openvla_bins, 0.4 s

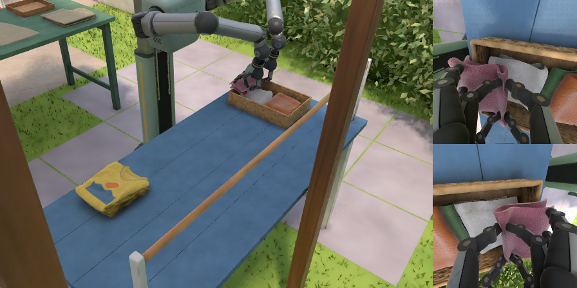R 169 -289 2074, -19 60 77, -77 -58 27, 3, tips 0 -13 143, 23 77 145, 0 8 144, -23 78 145. L 230 -337 2142, -32 69 65, 75 60 -27, 3, tips 0 9 143, 23 -77 145, 0 -12 146, -23 -78 145. Base. Camera 1908, 3 -79 -61

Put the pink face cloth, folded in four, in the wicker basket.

146 144 124 121 134 122 0 128 128 128 128 128 128 128 128 128 128 128 128 145 144 125 121 133 120 0 128 128 128 128 128 128 128 128 128 128 128 128 128 128 128
